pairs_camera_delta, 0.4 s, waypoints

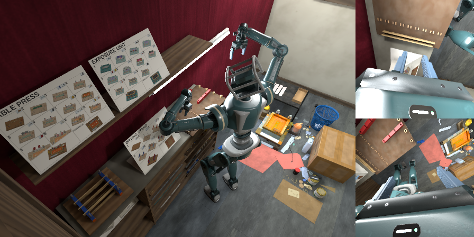R 452 -480 1684, 1 67 74, 85 -40 35, 110. L 41 -43 1704, -9 62 78, 77 53 -34, 39. Base. Camera 1430, -1 -67 -74

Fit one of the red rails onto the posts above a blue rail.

R: position x=+0 y=+0 z=+0 rotation rx=-0.1 ry=+0.0 rz=+0.0 | L: position x=+33 y=-94 z=+113 rotation rx=+2.8 ry=-2.9 rz=+1.0 | base forward=+0 left=+0 turn_left=+0.0
